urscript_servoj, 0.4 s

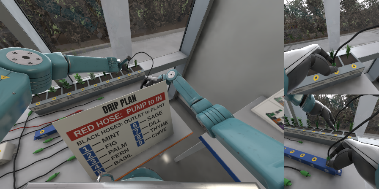R joints 56 6 -34 49 73 -57 -8, 605 -2 60, -28 58 -76, 89 46 3, 1, tips 15 36 124, 16 59 126, 7 45 63. L joints 98 16 -122 61 46 -33 129, 731 103 127, 34 -48 -81, -85 -53 -4, 2, tips 15 -34 124, 17 -57 126, 6 -46 62. Torso joints 304. Base. Head 0 50. Camera 146 0 555, 64 0 -77, 0 -100 0
servoj([0.9698, 0.1109, -0.5928, 0.8613, 1.2755, -0.9920, -0.1312]) # right
rq_move(252) # right
set_thumb([0.015, 0.036, 0.124]) # right
set_index([0.016, 0.059, 0.126]) # right
set_middle([0.007, 0.045, 0.063]) # right
servoj([1.7074, 0.2715, -2.1239, 1.0691, 0.8108, -0.5676, 2.2581]) # left
rq_move(249) # left
set_thumb([0.015, -0.034, 0.124]) # left
set_index([0.017, -0.057, 0.126]) # left
set_middle([0.006, -0.046, 0.062]) # left
set_torso([0.304])
set_base([0.000, 0.000, 0.0000])
set_head([-0.0001, 0.8713])

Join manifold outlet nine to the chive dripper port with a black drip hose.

servoj([0.9690, 0.1105, -0.5933, 0.8611, 1.2745, -0.9915, -0.1311]) # right
rq_move(255) # right
set_thumb([0.016, 0.048, 0.120]) # right
set_index([0.018, 0.045, 0.121]) # right
servoj([1.6786, 0.2383, -2.1173, 0.9741, 0.9438, -0.5080, 2.1595]) # left
rq_move(255) # left
set_thumb([0.017, -0.047, 0.121]) # left
set_index([0.018, -0.044, 0.121]) # left
set_base([0.000, 0.000, -0.0001])
